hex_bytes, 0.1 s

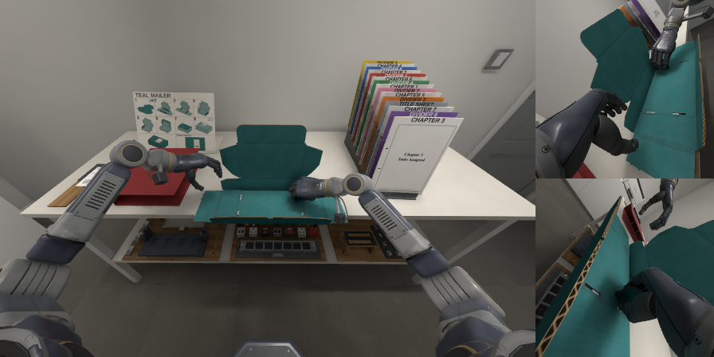R 121 515 476, -14 88 46, -96 -23 14, 0, tips 17 46 120, 20 59 124, 4 59 124, -13 57 121, -28 59 109. L -201 412 462, 24 96 17, -75 29 -60, 60, tips 15 -10 125, 21 -85 125, 4 -85 125, -12 -85 122, -27 -88 110. Base. Head 0 41. Camera 1331, 0 66 75, 100 0 0

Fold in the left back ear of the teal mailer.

800800800800800800FFF8008008008008008008008008008008008008008008007068288828548508B6606800800800800800800800800800800800800800800800800800800800800
